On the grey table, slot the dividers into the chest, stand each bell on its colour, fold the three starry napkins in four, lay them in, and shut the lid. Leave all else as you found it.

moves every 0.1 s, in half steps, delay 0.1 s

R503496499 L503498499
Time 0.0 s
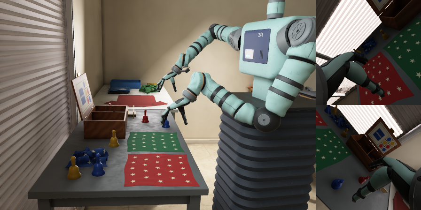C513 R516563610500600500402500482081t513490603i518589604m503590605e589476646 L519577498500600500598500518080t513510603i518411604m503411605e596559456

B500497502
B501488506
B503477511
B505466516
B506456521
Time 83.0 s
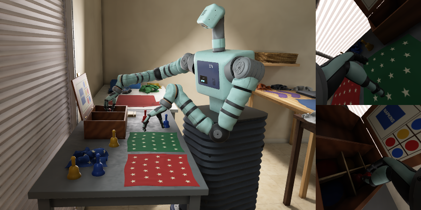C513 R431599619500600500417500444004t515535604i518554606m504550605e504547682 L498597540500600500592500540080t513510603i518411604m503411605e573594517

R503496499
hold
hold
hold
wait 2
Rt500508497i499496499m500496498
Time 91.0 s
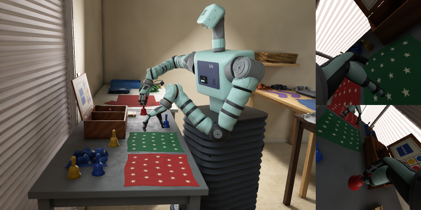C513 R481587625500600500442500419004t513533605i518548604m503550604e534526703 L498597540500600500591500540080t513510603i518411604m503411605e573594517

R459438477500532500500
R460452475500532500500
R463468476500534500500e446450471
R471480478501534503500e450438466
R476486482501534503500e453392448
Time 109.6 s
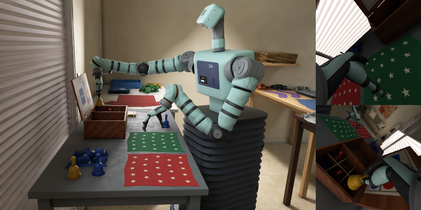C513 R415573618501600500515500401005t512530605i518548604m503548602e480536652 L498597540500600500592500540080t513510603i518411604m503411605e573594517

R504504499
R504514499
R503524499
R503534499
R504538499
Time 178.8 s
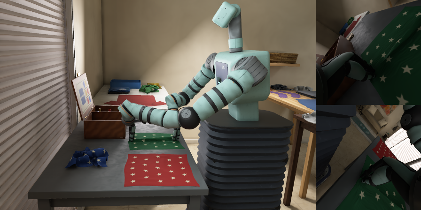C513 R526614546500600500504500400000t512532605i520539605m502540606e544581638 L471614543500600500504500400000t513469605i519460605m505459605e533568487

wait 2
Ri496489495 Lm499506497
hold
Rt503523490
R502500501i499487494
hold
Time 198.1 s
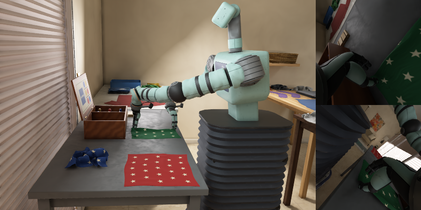C513 R526610588502597475506475403039t512514604i518565605m503565605e573571671 L473610583489596474512476404038t513486605i518435606m503435605e524548517

R491466514519510500500 L515464505520490496500e490504457
R488462505525516499500 L514460494526486491500e491508447
R483460501527518500500 L518460483526486489500
R479460502525518499500 L523460474526484489500
R482472503513524498500 L523470474521478492500e507526437
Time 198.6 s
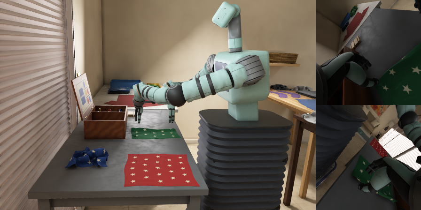C513 R521601591501600497492497400040t512513604i518566605m503565605e563562674 L477600582498600495524496403039t513486605i518435606m503435605e522550500

R487482502503528497500 L518482476514474494500
R491488503499530497500 L515490479508472496500
R491490501497532497500 L515492479505470497500
R491490501495532496500e515512498 L516492476505468497500
R489490501494532498500 L520492469506468495500
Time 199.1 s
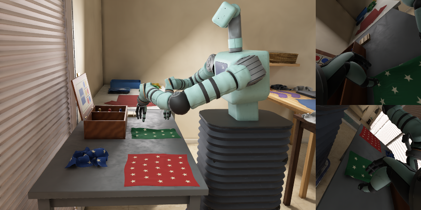C513 R518598592503600496466498406040t512513604i518566605m503565605e564561675 L481597577501600504547503412039t513486605i518435606m503435605e524554490

R489490501496532499500 L521490465506468495500
R489492501497532497500 L521490465505468497500
R487492500495530496500 L523492467505470497500
R487492502495530496500 L523492467506468495500
R489492503497532497500 L521492465503468497500
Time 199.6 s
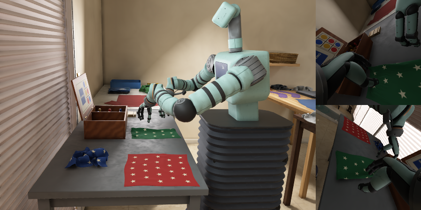C513 R514596593505599490437495423040t512513604i518566605m503565605e568564675 L487596567502599510574505433039t513486605i518435606m503435605e529559477

R487490502497532497500 L521492467503468497500
R487490502497530497500 L523490467505468497500
R487492500497530497500e504520487 L523492467505470497500
R487492500497532497500e503522484 L523492467505470497500
R487490502497532497500e500520485 L523490467505468497500
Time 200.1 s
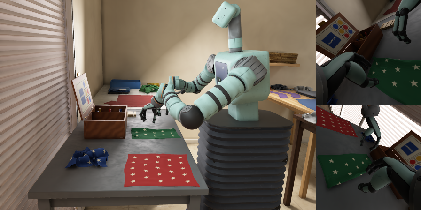C513 R510594593505599485418495443040t512513604i518566605m503565605e569567673 L492594559501599515589506456039t513486605i518435606m503435605e533563472

R487490502496530499500e498518487 L521492465505468497500
R487492502496530499500 L521492467504468495500
R489492501497528497500 L520492470503472497500
R491492501497524497500 L518492476503476499500
R494494500498518499500 L514494483503482499500
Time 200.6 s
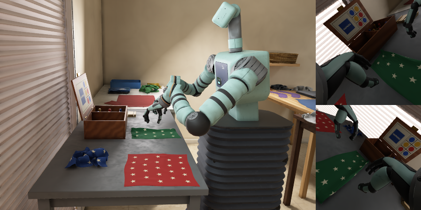C513 R506593594502598480404496471040t512513604i518566605m503565605e568572669 L498592550499598520599504486039t513486605i518435606m503435605e540569467

R496494499498510499500 L510496488503490499500
R500496500500504500500
R502498501500502500500
hold
hold
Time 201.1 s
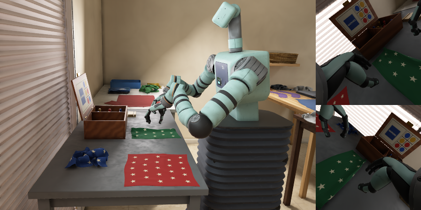C513 R505592594502598479403496476040t512513604i518566605m503565605e568573668 L499592549498598521599504490039t513486605i518435606m503435605e541570467

L503496499
hold
R501496498
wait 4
L502498501
hold
hold
hold
R500504494t500498500i500502500m500502500 L503504503t500503500i500498500m500498500
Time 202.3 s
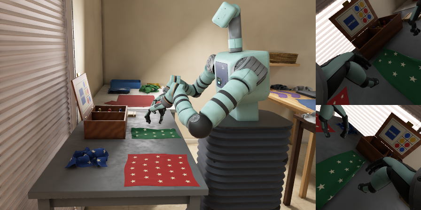C513 R505592594502598479403496476040t512513604i518566605m503565605e568573668 L499592549498598521599504490039t513486605i518435606m503435605e541570467

R496510486 L504512508
R492518479 L506520514t500502500
R489526474 L507528517
R488528471 L507532519
R488528471502500501500 L509532519500498500500
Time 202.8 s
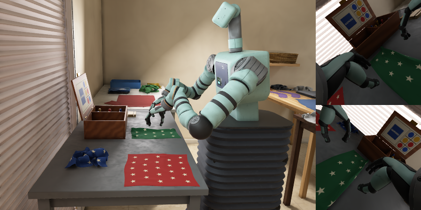C513 R503598589502598479403497476043t512512604i518567605m503567605e566578662 L500598552498598521599504490043t513489605i518433606m503433605e543573470

R488530471 L509532519e503510516
R488530471 L507532519
R490530478 L504530514
R495530484 L503530509
R499526489 L505526506
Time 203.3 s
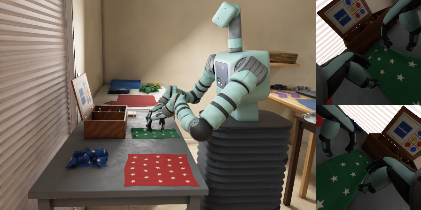C513 R499607583502598480403497476043t512512604i518567605m503567605e565582655 L501608557498598521600503491043t513489605i518433606m503433605e544576474

R500522494 L503520503
R502514494 L502512501
R501508496 L500506500
hold
L502498501
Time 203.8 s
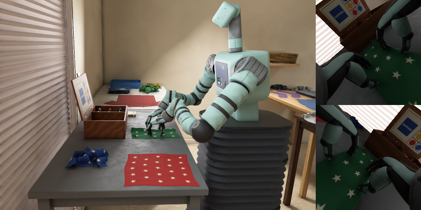C513 R499612581502598480403497476043t512512604i518567605m503567605e566584654 L501613558498598521600503491043t513489605i518433606m503433605e545577475

hold
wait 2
R503500499 L503498499
R503502499 L503502499
R503502499 L502502501
L502502501
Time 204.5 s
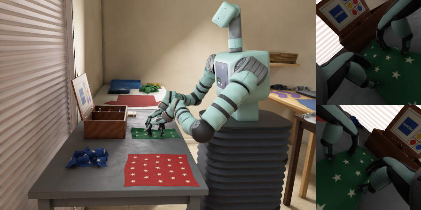C513 R499613581502598480403497476043t512512604i518567605m503567605e566584654 L501613558498598521600504491043t513489605i518433606m503433605e545577475

R501502498 L502502501
R501504498 L502504501
R503502499 L500504500
R503502499 L502504501
R501502498 Lm500499500
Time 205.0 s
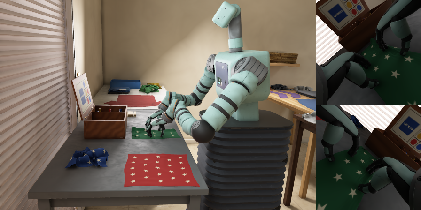C513 R499614581502598480403497476043t512512604i518567605m503567605e566584653 L501614558498598521600504491043t512489605i518433606m503433605e546578475

R501502498t501499500m500501500
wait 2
Rt501505500i500495500m500496500 Lt500495500i500505500m500504501
L500502500
Rt500505500i500495500 Li500505500m500505500
Rt500504500i500495500m500496500 L503502499t500495500i500506500m500505500
